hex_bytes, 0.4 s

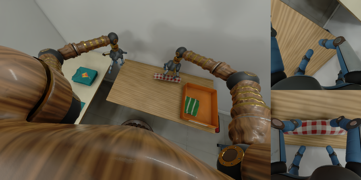R 361 835 579, 0 100 -1, -55 1 84, 114, tips 0 -67 179, 67 0 178, 0 67 179, -67 0 179. L -174 771 659, -1 100 1, -86 -1 51, 30, tips 0 25 179, 145 0 158, 0 -25 179, -146 0 157. Base. Camera 1779, 0 91 42, 100 0 0

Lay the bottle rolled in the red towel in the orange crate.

7F780085E7FA7F68016A98008008008008008008008008008008008008047F97FA800800800D80800800800800800800800800800800800800800800800
